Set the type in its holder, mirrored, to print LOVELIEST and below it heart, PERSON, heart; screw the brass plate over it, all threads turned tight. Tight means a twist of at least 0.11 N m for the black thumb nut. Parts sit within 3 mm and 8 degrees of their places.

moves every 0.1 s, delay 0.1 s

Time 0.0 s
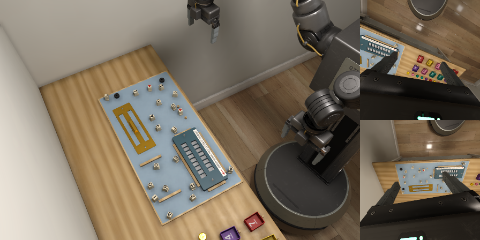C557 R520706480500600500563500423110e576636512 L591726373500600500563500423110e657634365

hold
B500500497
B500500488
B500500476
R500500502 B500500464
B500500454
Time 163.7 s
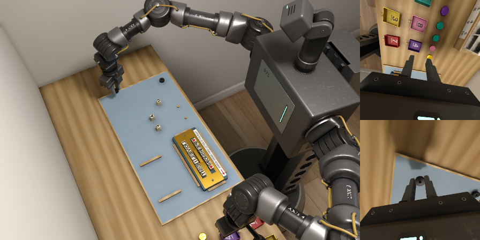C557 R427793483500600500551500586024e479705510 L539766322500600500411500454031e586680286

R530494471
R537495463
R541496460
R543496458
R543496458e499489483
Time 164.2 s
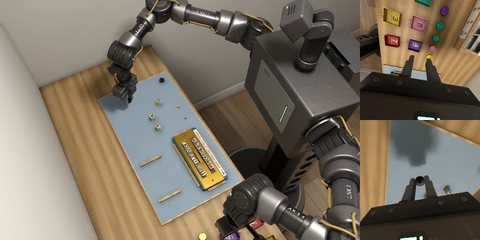C557 R443790467500600500551500586024e480701511 L539766322500600500411500454031e586680286

R543497458e499485476
R543497458e498491474
R544497458e498495471
R543498458
R543498458
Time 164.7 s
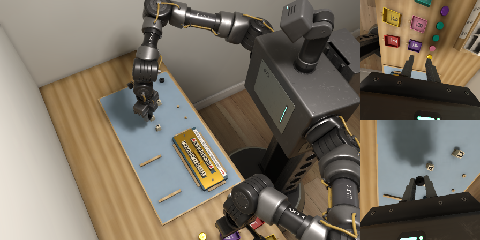C557 R466789444500600500551500586024e479697499 L539766322500600500411500454031e586680286

R543498457
R543498457e505492454
R543498458e509486451
R543498458e511491451
R543499458e513498451
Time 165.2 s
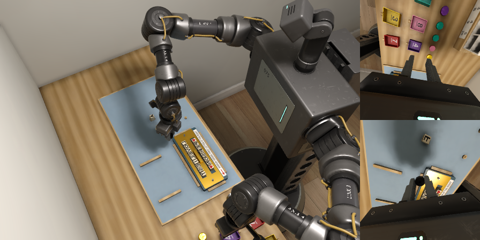C557 R491787418500600500551500586024e481693476 L539766322500600500411500454031e586679286

R543499459
R542498458
R542499458
R543500458
R541501461
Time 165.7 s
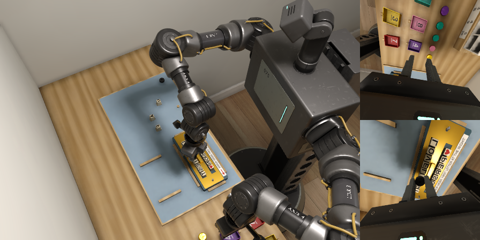C557 R514787395500600500551500586024e489694449 L539766322500600500411500454031e586680286

R537501465e527500461
R529501471e525500468
R520503481
R512504489
R504502496
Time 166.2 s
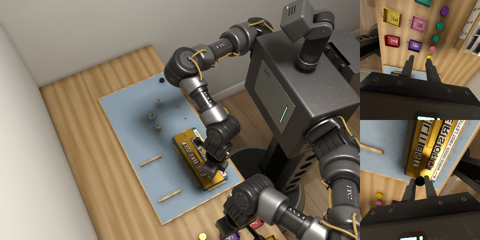C557 R530788380500600500551500586024e502695429 L540766321500600500411500454031e586680286

hold
hold
hold
R500500500
R499502499
R498505499
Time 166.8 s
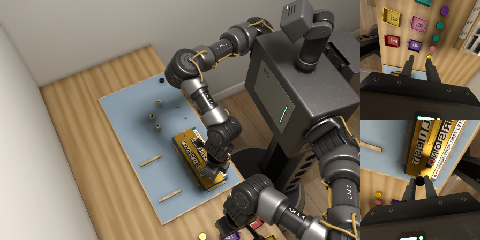C557 R530789379500600500551500586024e503696428 L539766322500600500411500454031e586680286

R499506500
R500505500
R500505500
R500505500
R500505500
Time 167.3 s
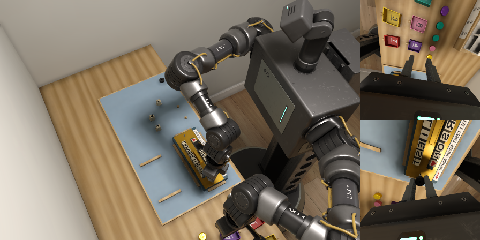C557 R530791379500600500551500586024e503698428 L539766322500600500411500454031e586680286

R500505500
R500505501
R500505501500500501500
R500505500
R500505500
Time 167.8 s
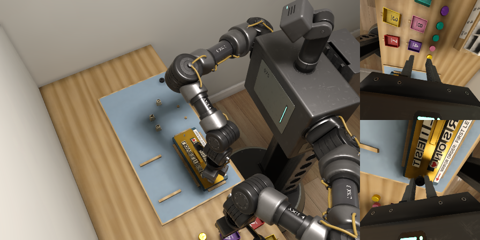C557 R530794379500600500551500586024e503700427 L539766322500600500411500454031e586680286

R500505500
R500505500
R500505501
R500505501
R500507500
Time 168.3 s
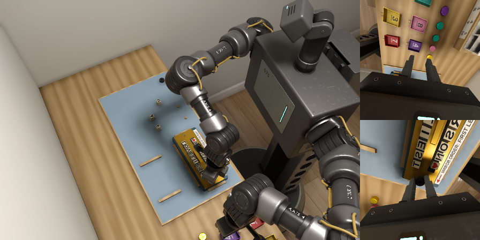C557 R530797379499600500551500586024e503702427 L539766322500600500411500454031e586680286

R500504499
R500502500
hold
hold
R500500500
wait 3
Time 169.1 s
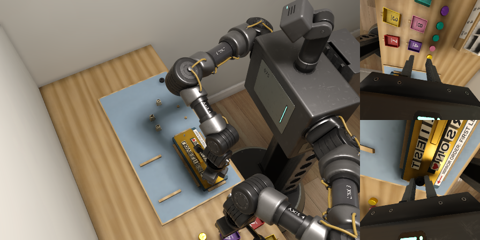C557 R530798379500600500551500586024e503703426 L539766322500600500411500454031e586680286

R500500500500500500510
R500500500500500500508
hold
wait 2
R500497500
R500492500
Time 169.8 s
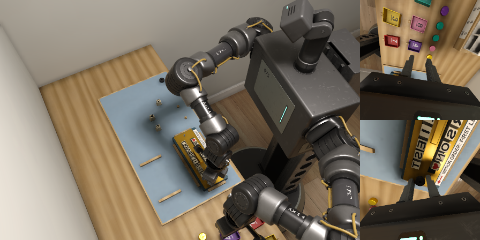C557 R530798379500600500551500586032e503703426 L539766322500600500411500454031e586680286

R499486501 L500501504500499500500
R499483502500499500500 L499504509500497500500
R497486509500496500500 L496508519500493500500
R492490519500493500500 L494513531500489500500
R486494531500488500500 L492518542500485500500
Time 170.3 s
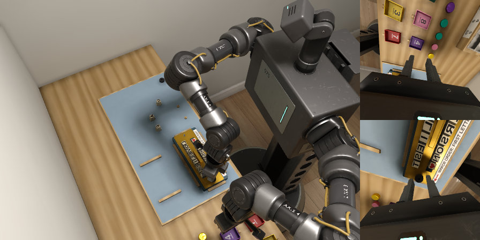C557 R530792380499600500549500587032e502698429 L539768326500600500414500449031e582680287

R481497544500483499500 L490520550500483500500e453502524
R477499552500480499500 L491522553500482500500e449504530
R476499556500479500500 L491522553501482500500e450508534
R476499557501478500500 L491522552501481500500e451511538
R477500557501478500500 L491522552500481500500e451513543
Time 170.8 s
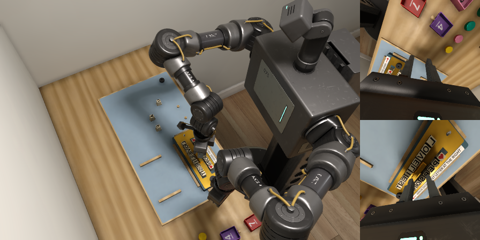C557 R518790407500600499515501599032e489694449 L534780354500600500436500423031e557682302

R476501557501478500500 L492521549500483500500e458513541
R475500557500478500500 L493519544501484500500
R476500557500478500500e489497564 L494514534501487500500
R476501556501478500500e494498563 L497509522500492500500
R476501557501477501500e498501567 L499505511500496501500
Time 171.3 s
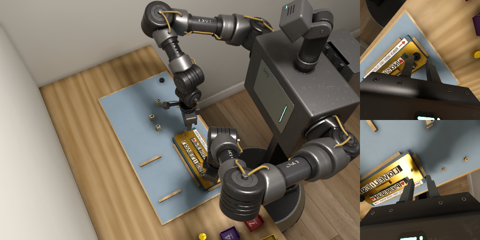C557 R505790438500600499474501597032e480692481 L530790377501600500460500408031e537689323

R476501557500477501500e504503569
R476501557501477500500
R476502556501478500500
R476503557501478500500
R476503556500478500500
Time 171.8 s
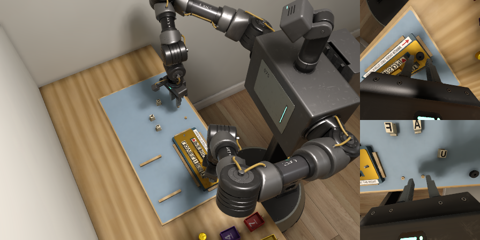C557 R493791469500600500437500578032e484695519 L530791378500600500462500407031e535690326

R476503556500477500500e527511557
R476503557501477501500e529509551
R478503553501478501500e528511543
R480504546501481500500e524510534 L500500500
R484504535500486500500e518507522
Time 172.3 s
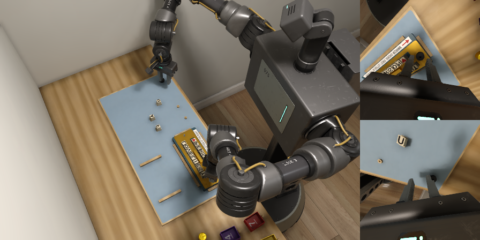C557 R482793496500600500413500550032e499701550 L530791378500600500462500407031e535690326

R490505523500490501500
R495503512501495501500
R498501504501498500500
hold
hold
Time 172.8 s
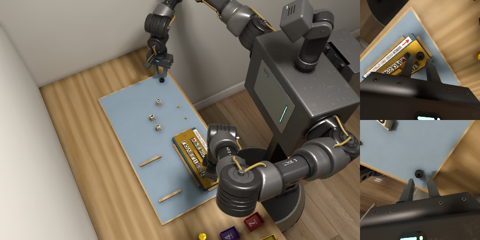C557 R477795508500600500406500535032e505704557 L530791379500600500462500407031e535690326

R500501499500500500505 L500501500
R501506498 L500506500
R501512497 L501511499
R500515497 L500514499
R500515499 L500514500
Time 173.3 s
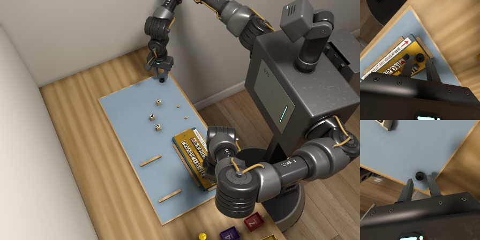C557 R477798507500600500406500535037e504705556 L530793378500600500462500407031e534693326

R501513500 L500511500
R500510500 L500507500
R500506500e500508502
R500504499e500507501
Re500503501
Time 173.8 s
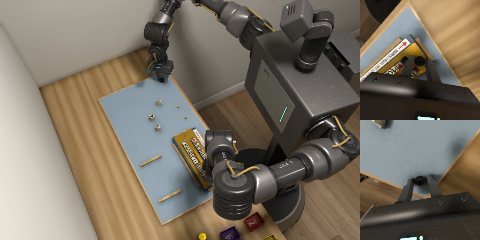C557 R477804507500600500406500535037e502708555 L530798378500600500462500407031e533697327

R500500500
hold
hold
R500500500500500500464
hold
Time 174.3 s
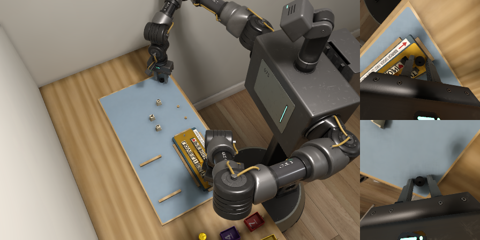C557 R477805507500600500406500535037e502709555 L530798378500600500462500407031e533697327

hold
hold
R501498500
R501491500
R500482500
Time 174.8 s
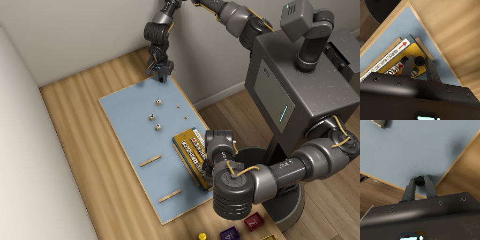C557 R477804507500600500406500535024e503709555 L530798378500600500462500407031e533697327

R500475499
R502473496501497500500
R505478488501490500500
R508486478500482500500
R512491464500471500500
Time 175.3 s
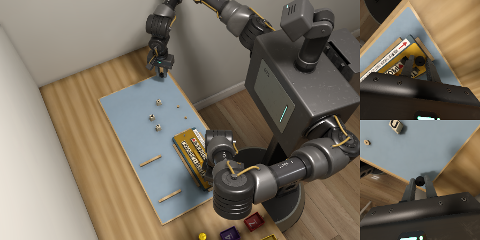C557 R479792503499600500403499525024e503704555 L530798378500600500462500407031e533697327

R516493453500462500500e475486463
R519494446500457499500e472484455
R520495445500456499500e473486449
R520495444500455500500e474488445
R519496445500455500500e477491442
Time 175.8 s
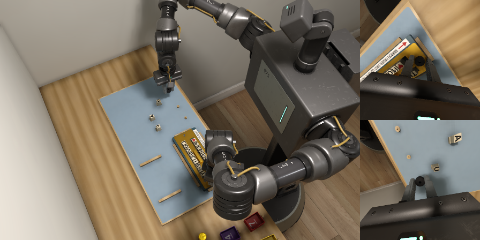C557 R486789480500600501408500461024e490697535 L530798378500600500462500407031e533697327

R520497445500455499500e481491441
R520497444500454499500e486492437
R520497443500454500500e490494436
R520499445500456500500e494496439
R518500450500460499500e499496444
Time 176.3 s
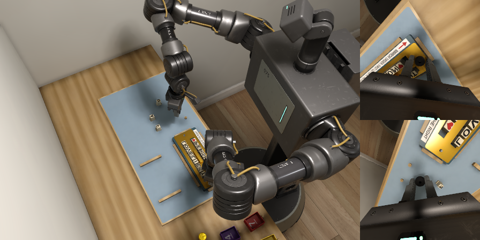C557 R498787446499600501478501402024e481693501 L530798378500600500462500407031e533697327

R515501458499466499500
R510503470499475500500
R506504482499484500500
R503503492500493500500
hold
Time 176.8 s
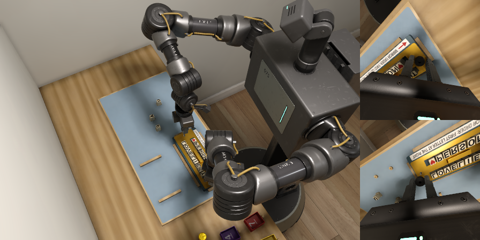C557 R503789429500600500527500404024e481693479 L530798378500600500462500407031e533697327

hold
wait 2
R500502500
R500504500
R500505500
R500505501
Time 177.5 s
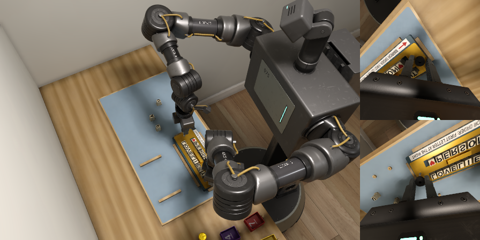C557 R503790429500600500527500404024e480694478 L530798378500600500462500407031e533697327

R500505501
R500505500
R500505500
R501505500
R500505500
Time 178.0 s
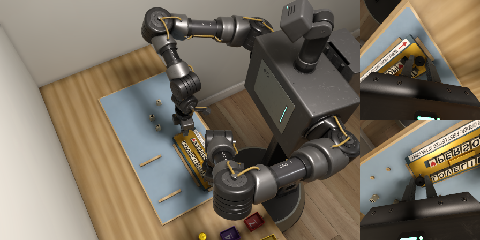C557 R503792429500600500527500404024e480696477 L530798378500600500462500407031e533697327

R500505500
R500505500499500500500
R500506500
R500506501
R500505500
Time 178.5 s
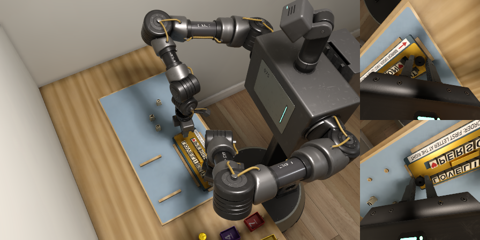C557 R503795429500600500527500404024e479698477 L530798378500600500462500407031e533697327

R500504500
R501505500
R501505500
R500505500
R500503500
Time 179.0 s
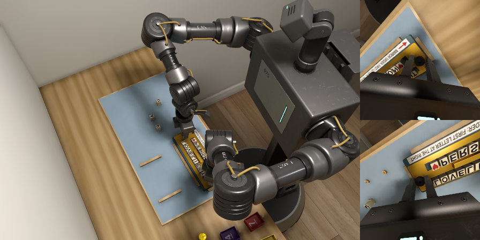C557 R503798429500600500527500404024e479701477 L530798378500600500462500407031e533697327

hold
hold
L500500500500500500486
hold
hold
hold
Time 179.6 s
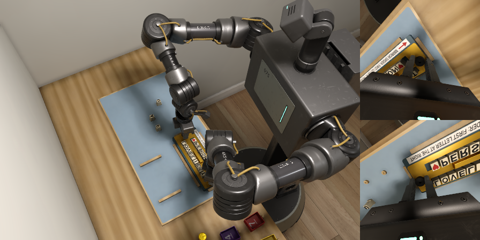C557 R503799429500600500527500404024e479701477 L530798378500600500462500407024e533697327

R500501500500513500500 L500500500500513500500
R500501500500536500500 L500500500500536500500
R500501500500552500500e500503500 L500500500500552500504e500497501
R500501500500558500500 L500500500500557500500
R500501500500558500500 L500500500500558500500e500497502
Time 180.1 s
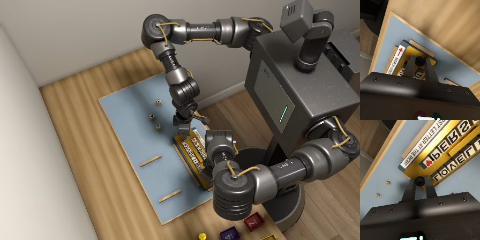C557 R503799429500600500492500400024e479702477 L530798378500600500432500426024e533697327

R500501501500559500500 L500501500500559500500
R500501501500559500500 L500501501500558500500
R500501501500559500500e499503501 L501501501500558500500e499498503
R500501501499558500500 L501501501500558500500
R501501501499558500500 L501501500500557500500
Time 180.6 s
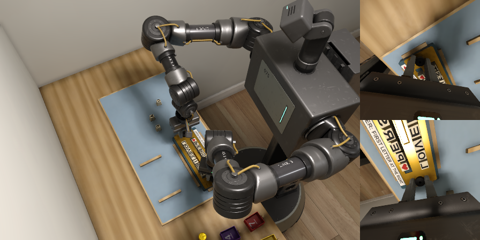C557 R503799429500600500408500460024e478704477 L530798378500600500403500525024e533695328

R501501501500559500500e501497499 L501501500500558500500e500498501
R501501501500558500500e502490496 L501501500500558500500
R501501501500558500500 L501501500500558500500
R501501501500558499500 L501501500500558500500
R502501501500558499500e500503501 L501501500500558500500e500499500
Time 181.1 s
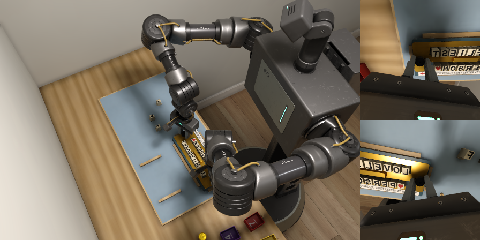C557 R503799429499600500429500570024e478703477 L530799378500600500487500599024e532694328

R502501501500558500500 L501501500500558500500
R502501501500558500500 L501501500500558500500e500498501
R502501501499559499500 L501501500500558500500
R502501500499558499500e500504501 L501501499500558500500
R502501500499558499500e502493497 L501502499500558500500e500498501
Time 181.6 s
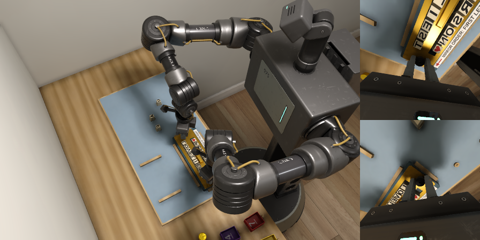C557 R503799429499600500529500596024e478705478 L530799379500600500582500557024e532693329

R502501500499558500500 L501502499500558500500
R502501500500558500500e500499499 L501502499500558500500
R501501500499559499500 L501502499500558500500
R501501500499558500500 L500502499500558500500e500498500
R501501500500558500500 L500502499500558500500
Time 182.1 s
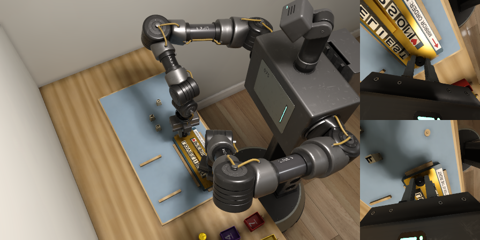C557 R503799429499600500595501530024e478703477 L530799379500600500593500464024e533692330

R501501500500559500500e499503500 L500502499500559500500
R501501500500546500500 L500502499500546500500
R500501500500523500500 L500502500500522500500
L500502500500505500500
hold
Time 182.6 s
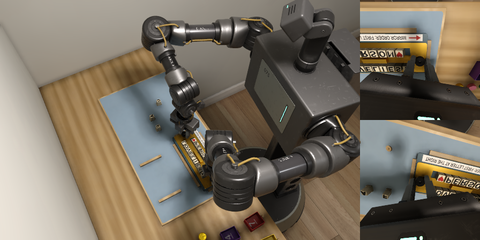C557 R503799429499600500580501440024e478705478 L530799378500600500525500403024e532691330

R500501500
L500500500500500500500
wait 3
R500501500500499500510 L500500500500500500510
R500501500500499500506 L500500500500500500506
hold
hold
